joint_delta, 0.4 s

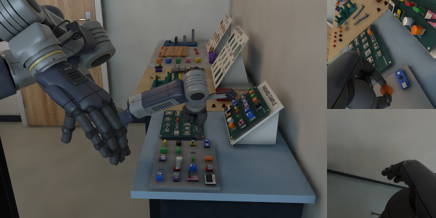R joints -46 100 52 127 -88 -97 -62, 370 -292 1098, 0 0 -100, 94 -34 0, 96, tips 15 -12 123, 21 106 124, 4 106 125, -13 107 122, -28 104 102. L joints -19 45 9 69 -50 -115 83, 543 220 870, 0 4 -100, 3 -100 -4, 7, tips 15 -30 124, 16 -60 125, 7 -44 67, -10 -40 59, -21 -39 54. Torso joints 541. Base. Camera 546 -759 1355, -11 92 -38, 99 11 -3

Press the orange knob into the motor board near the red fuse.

R500500501499501500500500 L462392643719416532333493t501486496i502513496m500500497r500499499l500499498 B500500500
